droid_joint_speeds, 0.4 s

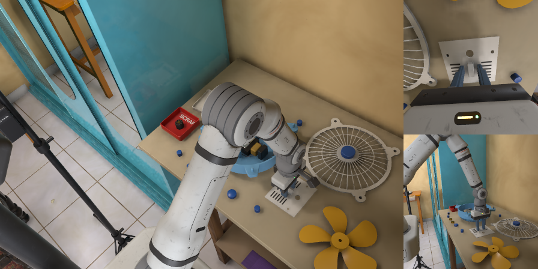R joints 0 38 118 0 24 90, 525 1 17, 1 0 -100, -100 0 -1, 30. Torso joints 521. Camera 20 -334 1095, 36 51 -78, 68 -72 -16

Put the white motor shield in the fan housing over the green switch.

[0.00, 0.00, 0.00, 0.00, 0.00, 0.00, 1.00, 0.000]
